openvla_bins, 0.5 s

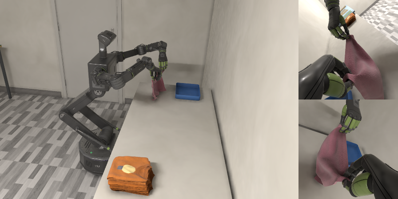R 43 -163 2034, 3 85 53, 65 -42 63, 0, tips 17 43 123, 22 58 126, 5 56 124, -12 52 122, -28 54 109. L 102 -267 2235, 0 94 34, 2 -34 94, 0, tips 16 -43 122, 22 -58 125, 4 -57 125, -12 -53 121, -27 -54 109. Base. Camera 1827, 4 -88 -47

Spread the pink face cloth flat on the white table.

123 94 98 135 112 116 0 128 128 128 128 128 128 128 128 128 128 128 128 128 128 128 113 91 103 125 109 121 0 128 128 128 128 128 128 128 129 128 128 128 128 128 128 128 128 128 128
